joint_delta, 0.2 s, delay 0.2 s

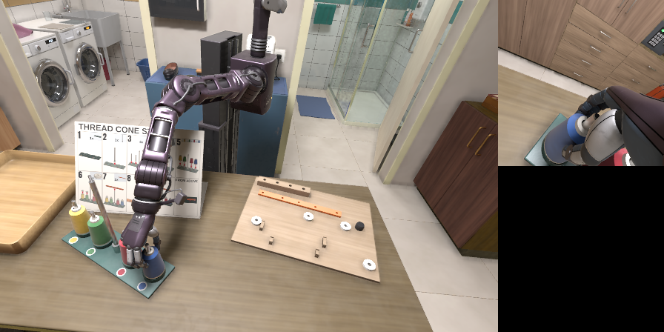R joints 61 116 -108 57 -65 28 -144, 58 -761 939, 16 0 -99, -6 -100 -1, 36, tips 12 13 104, 20 61 105, 5 62 105, -8 35 47, -18 35 43. Torso joints 646. Base. Camera 372 -1036 1516, -23 76 -61, 94 34 7

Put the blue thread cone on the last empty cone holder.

R499498496501499496503485t500510498i500496499m500495499r499501500l500500500 B500500500
